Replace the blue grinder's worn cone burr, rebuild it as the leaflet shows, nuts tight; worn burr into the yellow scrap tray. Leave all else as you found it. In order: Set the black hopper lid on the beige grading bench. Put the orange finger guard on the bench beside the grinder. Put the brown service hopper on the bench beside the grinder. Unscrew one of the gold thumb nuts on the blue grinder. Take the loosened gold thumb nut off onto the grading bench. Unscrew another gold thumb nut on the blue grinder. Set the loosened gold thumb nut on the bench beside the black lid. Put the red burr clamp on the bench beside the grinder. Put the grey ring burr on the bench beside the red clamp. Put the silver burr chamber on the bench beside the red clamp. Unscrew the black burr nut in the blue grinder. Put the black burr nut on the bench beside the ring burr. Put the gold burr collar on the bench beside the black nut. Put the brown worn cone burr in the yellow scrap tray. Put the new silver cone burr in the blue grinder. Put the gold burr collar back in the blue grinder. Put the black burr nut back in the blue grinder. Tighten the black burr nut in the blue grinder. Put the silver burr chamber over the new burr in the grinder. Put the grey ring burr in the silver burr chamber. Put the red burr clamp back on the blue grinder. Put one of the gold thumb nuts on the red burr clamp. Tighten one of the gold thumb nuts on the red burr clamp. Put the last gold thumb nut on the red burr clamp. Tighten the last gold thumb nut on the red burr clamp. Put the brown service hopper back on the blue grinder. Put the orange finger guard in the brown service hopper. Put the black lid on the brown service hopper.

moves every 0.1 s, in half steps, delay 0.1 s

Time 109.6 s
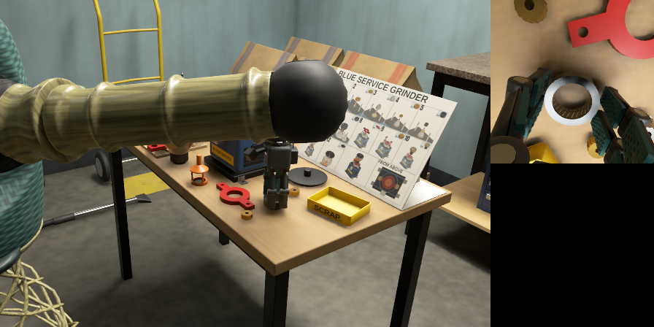C524 R521638522500600500492500600069e520540409

R498498499
R497486501
R497468501
R497436503500506500500
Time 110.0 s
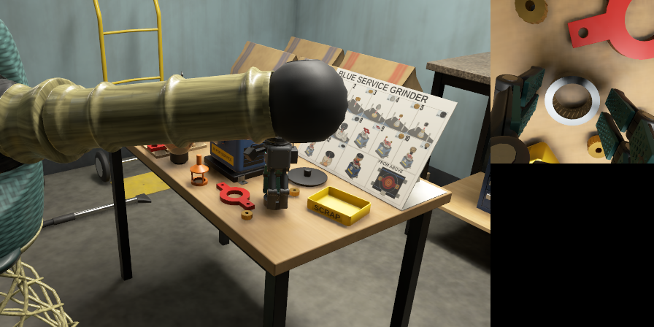C524 R521637522500600500492500600072e520540408

R496404505500514500503e490470488
R493384514500520500503e489462494
R490378522498522499506e491454507
R484378537498524499500e493446525
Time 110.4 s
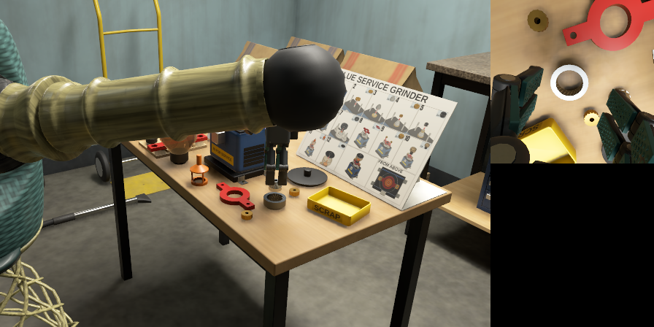C524 R520619523500600500501500600075e518534406

R478380552500528500505e493442542
R470394568500532500500e493438564
R462410584498536499506e494436583
R456436601497538501500e494438602
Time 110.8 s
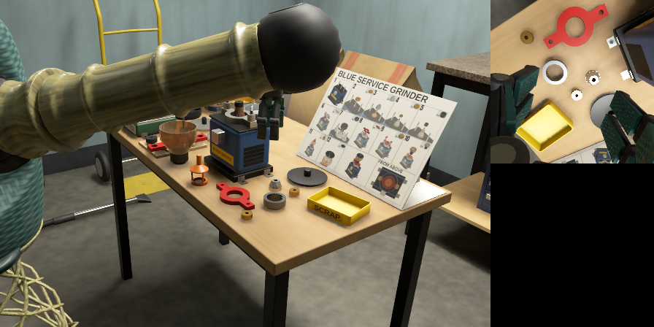C524 R516593533500600500522500598082e516521414

R451456612500540500507e491446614
R450484616500542500500e490460618
R449504618502544501500e486468623
R452522610502546501500e484478616
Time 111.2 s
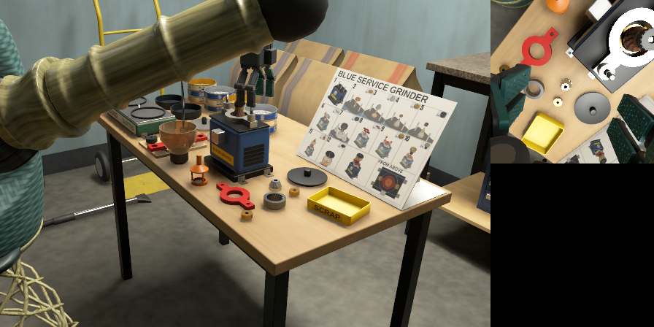C524 R506583557500600499551501586096e514510439

R457534597502548501500e484488605
R470534568503544499500e487496574
R484528537503536499500
R495516513502522501500
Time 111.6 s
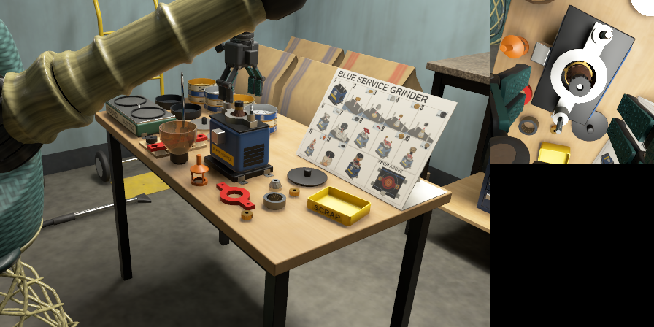C524 R497589577500600499577501564096e511506461

R499506504
hold
hold
R500512500
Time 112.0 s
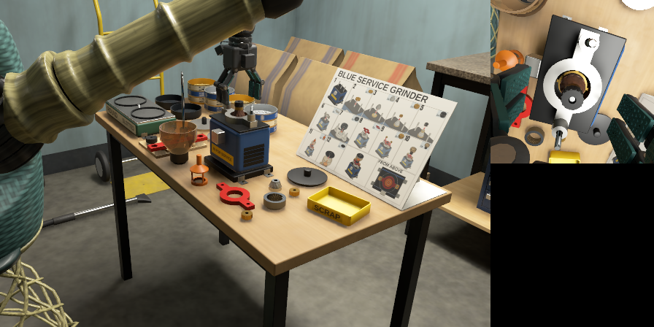C524 R497591579499600499583501556096e510506463

R500524500
R500530500500498500500
R498530499
R498528499e507514505
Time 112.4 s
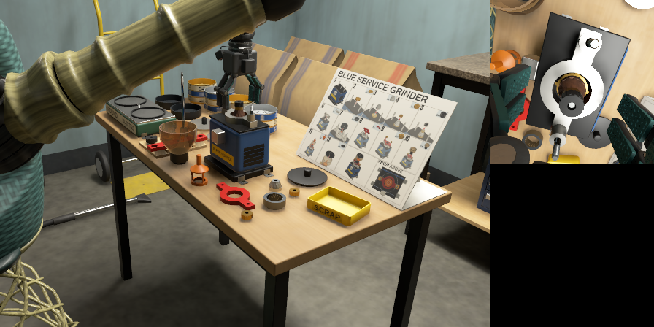C524 R497595579499600499582501557096e511507464

R500526500e507516503
R500524500e505512504
R498522499e503510503
R497512501
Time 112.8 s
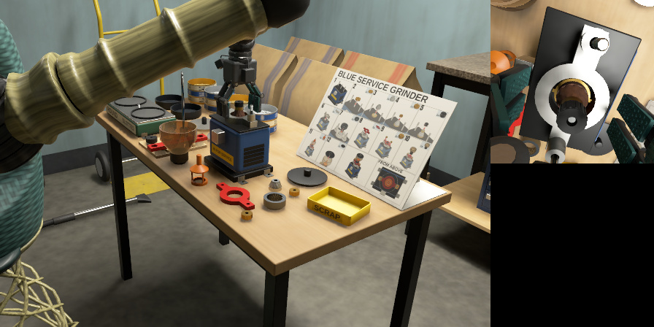C524 R497601579499600499582501557096e512510465

hold
hold
R500498500500500500477
hold
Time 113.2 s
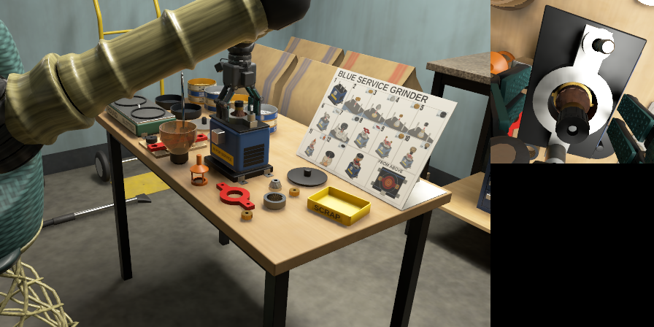C524 R497603579499600500582501557096e512511465

hold
hold
hold
hold
R500482500
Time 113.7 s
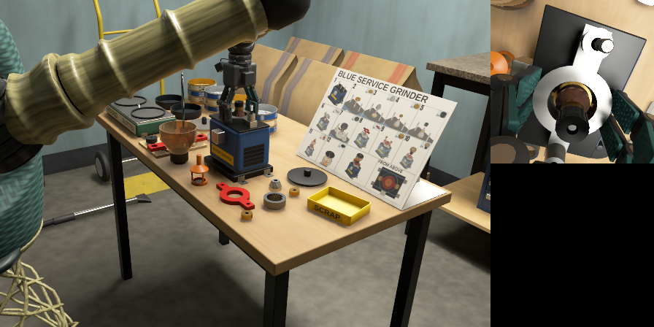C524 R497603579499600499582501557078e512511465

R500466500
R497452501
R497446501e493480489
R500442500e493482489
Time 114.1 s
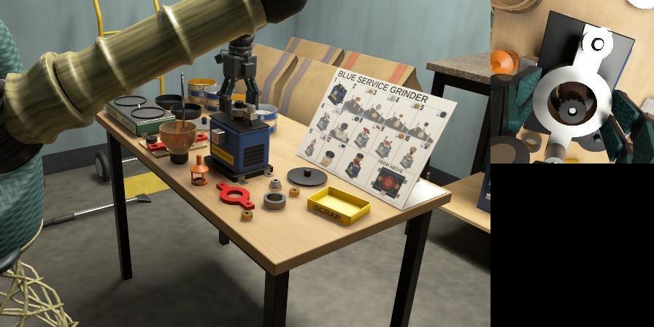C524 R497596579499600500582501557078e511508464

R500444496e493482489
R498442482e495478474
R498442461e496476454
R498454420e501484417
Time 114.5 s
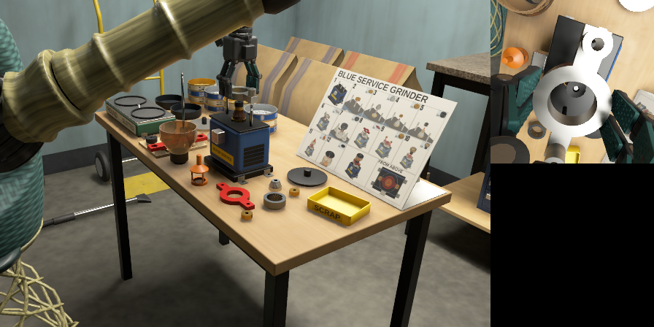C524 R497583577500600500582501557078e510504461

R498476390e507496391
R499508378e510512382
R498538380498500499500e512526387
R496568396e514540405
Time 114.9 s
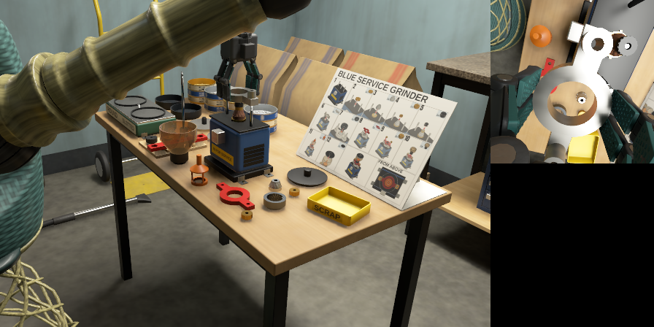C524 R496581553500600501582500557078e511503439

R495588411e515546425
R496606430e516548446
R498614448e518554468
R499622463
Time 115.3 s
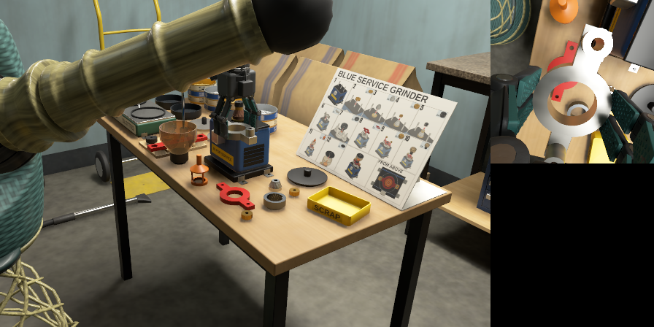C524 R495602536500600500582500557078e514512422

R498622476
R497612486e518546513
R498596495
R501568498
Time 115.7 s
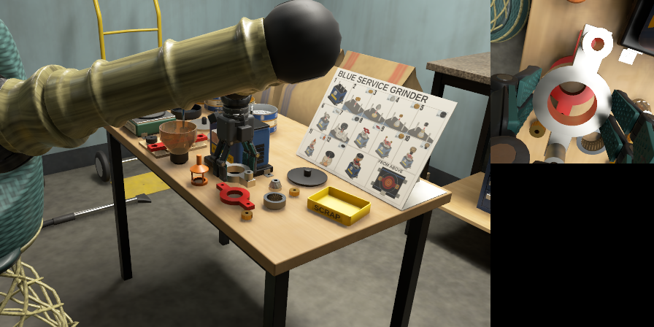C524 R495627531500600499582501557078e518523422

R500542500
R497526501
R497520501
R500510500
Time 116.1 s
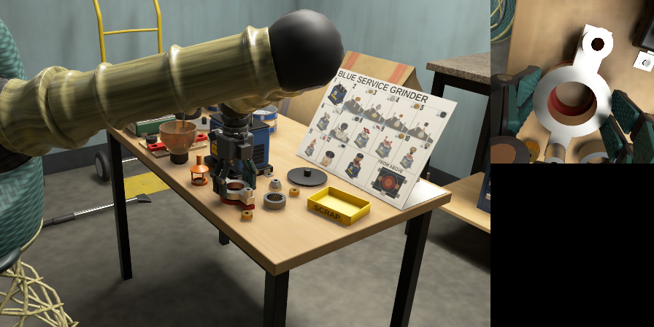C524 R495637530500600499582500557078e520527425

R500502500
hold
hold
R500498500
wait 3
R499500502500500500518
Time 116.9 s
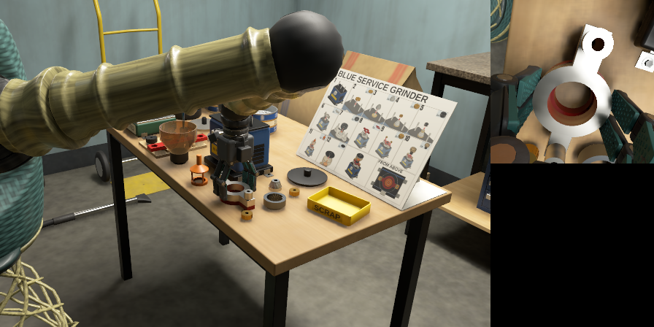C524 R495638530500600499582500557078e520527426

hold
hold
hold
R498492499500502500500
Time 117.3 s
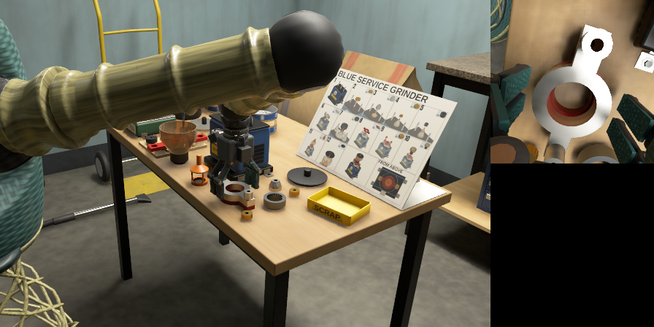C524 R495638531500600499582500557096e520527426

R498476499500506500500
R499450502500520500500
R498418506500548500500e486466480
R500392513500574500495e482454480
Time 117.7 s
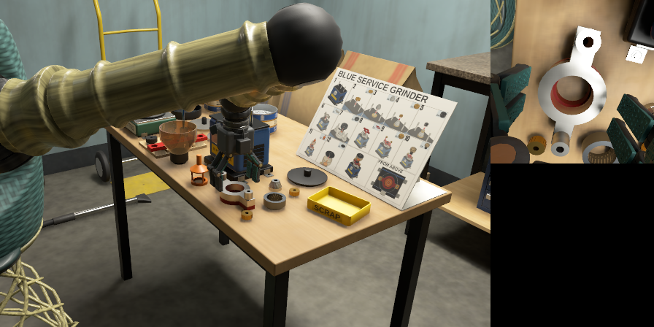C524 R495630531500600500588500547096e519524424

R499378519500594500500e476440491
R500378530500604500486e473430505
R500386540500610500500e473428522
R499400549499612502490e471428536
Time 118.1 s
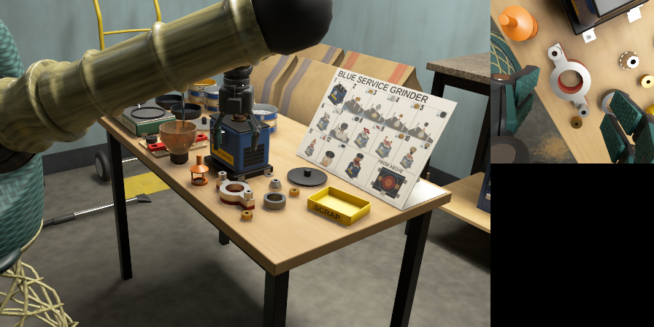C524 R495605536500600501597500477081e514512422

R500416556499612502500e469428548
R501430560500610500490e466432556
R501440565500610500500e464434561
R500454564500610500490e462438567
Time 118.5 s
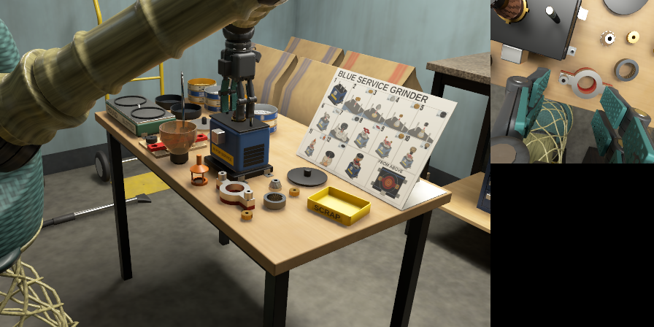C524 R496587548500600500548501412061e507497431

R501466566500612500500e459440570
R501476566500612500491e457444574
R501482565501612498500e453446574
R500490562501610498495e451450573
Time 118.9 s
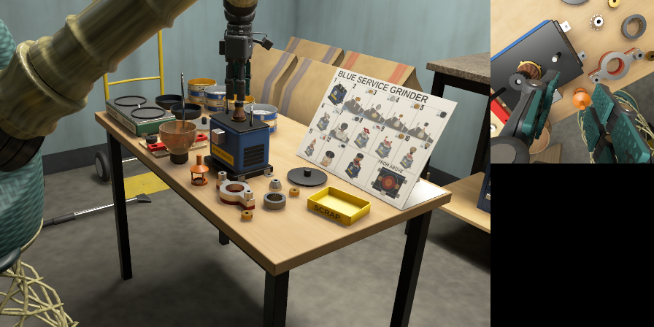C524 R496580562499600500466500406041e499484447

R500500556501610498500e449456573
R500506551501612498500e446458570
R500510545503612499500e442460568
R498512533502600501500e429452570
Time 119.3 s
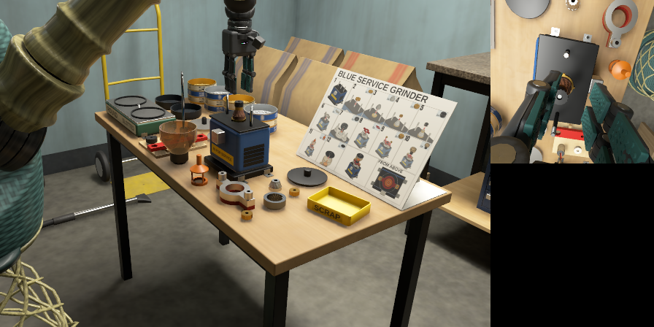C524 R497580574500600500407500463036e488474464

R497510518500574500500e399438575
R498508510500554500500e375434581
R499506508501546498500e370446584
R500506506501542498500e380462581
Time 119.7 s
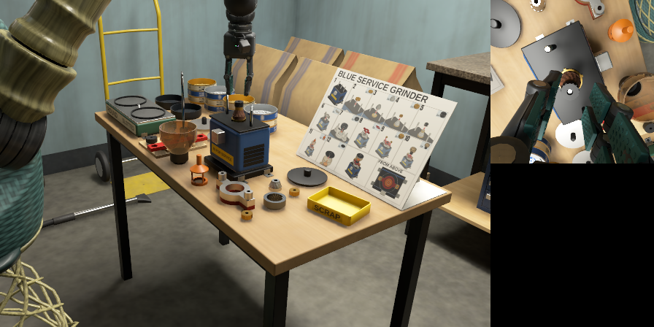C524 R496582578499600500401499516036e467462480

R501506503501540498500e393476575
R501504503500532500500e417488561
R499502502500518500500
hold
